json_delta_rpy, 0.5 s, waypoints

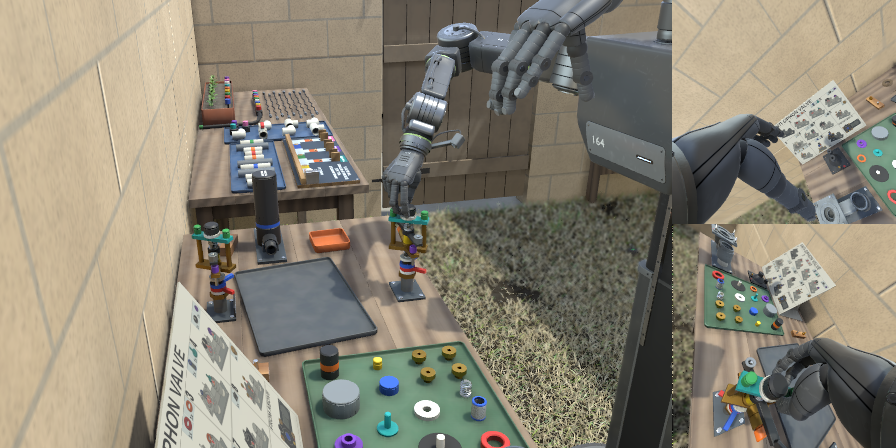R 446 -212 1043, -1 0 -100, 81 59 -1, 15, tips 2 24 102, 23 54 105, 5 50 104, -8 36 47, -18 35 43. L 543 338 1389, 0 0 -100, -100 0 0, 81, tips 13 10 103, 18 -89 104, 3 -90 105, -11 -90 102, -24 -88 86. Base. Camera 904 848 1522, -26 -88 -40, -96 29 -3

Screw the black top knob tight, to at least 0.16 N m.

{"right": {"position": {"x": -2.1, "y": 4.3, "z": 1.3}, "rotation": {"roll": 0.6, "pitch": -0.6, "yaw": 36.5}, "grip": 0.41, "thumb": {"thumb_x": 9.0, "thumb_y": -7.3, "thumb_z": 2.3}, "index": {"index_x": -3.3, "index_y": 8.5, "index_z": 0.0}, "middle": {"middle_x": 0.1, "middle_y": 12.9, "middle_z": 1.5}, "ring": {"ring_x": 0.1, "ring_y": -1.6, "ring_z": 6.0}, "little": {"little_x": 0.0, "little_y": -1.6, "little_z": 4.2}}, "left": {"position": {"x": -1.2, "y": 1.4, "z": 0.1}, "rotation": {"roll": 0.0, "pitch": -0.1, "yaw": 0.0}}, "base": {"forward": 0.0, "left": -0.1, "turn_left": 0.0}}
